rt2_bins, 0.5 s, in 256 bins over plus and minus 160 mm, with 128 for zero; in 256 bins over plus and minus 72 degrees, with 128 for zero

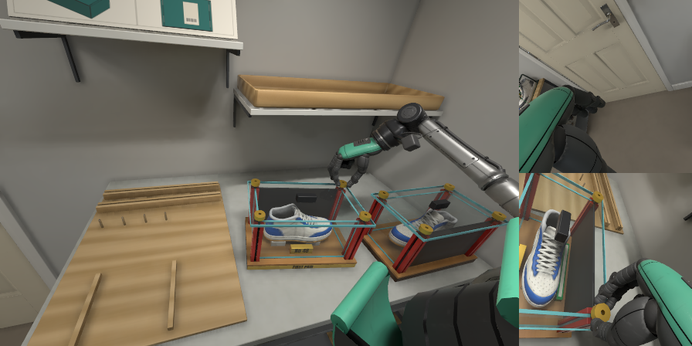R 330 -597 178, -1 0 -100, 87 49 -1, 16, tips 16 31 124, 24 61 125, 7 63 125, -10 40 63, -21 39 57. L 443 427 421, 0 1 -100, -100 0 0, 96, tips 15 12 123, 21 -106 124, 4 -106 125, -13 -107 122, -28 -104 102. Base. Head -42 26. Camera 126 -61 495, 61 -60 -52, -66 -75 9

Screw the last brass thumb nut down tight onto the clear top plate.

0 128 127 128 128 128 29 253 128 129 128 128 128 128 128 127 127 128 128 125 128 128 126 128 128 128 128 128 128 0 128 128 128 128 128 128 128 128 128 128 128 128 128 128 128 128 128 128 128 128
